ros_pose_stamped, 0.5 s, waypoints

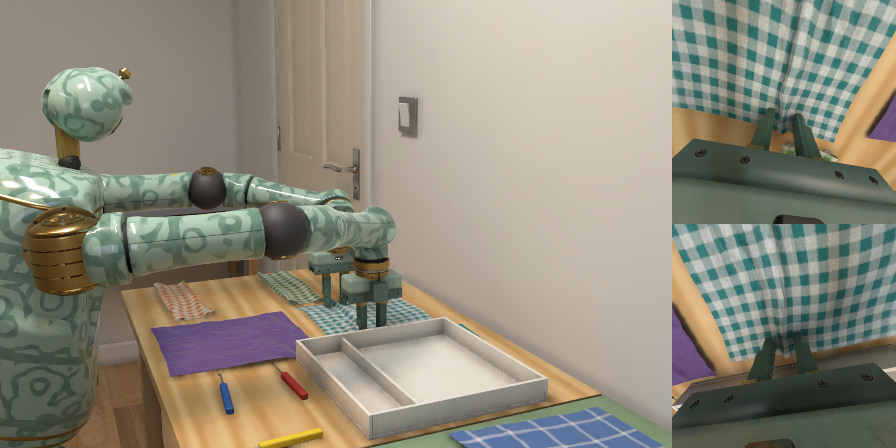R 674 -117 13, 0 0 -100, 100 -3 0, 27. L 686 93 13, 0 1 -100, -100 3 0, 26. Base. Camera 95 -1312 521, 38 90 -21, 92 -39 -1
right_pose: {position: {x: 0.6739, y: -0.1174, z: 0.0132}, orientation: {x: 0.717, y: 0.697, z: -0.001, w: 0.001}}
right_gripper: {position: 0.0266}
left_pose: {position: {x: 0.6856, y: 0.0931, z: 0.0132}, orientation: {x: -0.698, y: 0.716, z: 0.002, w: 0.002}}
left_gripper: {position: 0.0265}
base: {forward: 0.0000, left: 0.0000, turn_left: 0.000}

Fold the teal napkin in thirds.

right_pose: {position: {x: 0.6740, y: -0.1174, z: 0.0095}, orientation: {x: 0.717, y: 0.697, z: -0.006, w: 0.000}}
right_gripper: {position: 0.0177}
left_pose: {position: {x: 0.6852, y: 0.0934, z: 0.0095}, orientation: {x: -0.696, y: 0.718, z: 0.002, w: -0.001}}
left_gripper: {position: 0.0176}
base: {forward: 0.0000, left: -0.0002, turn_left: 0.000}
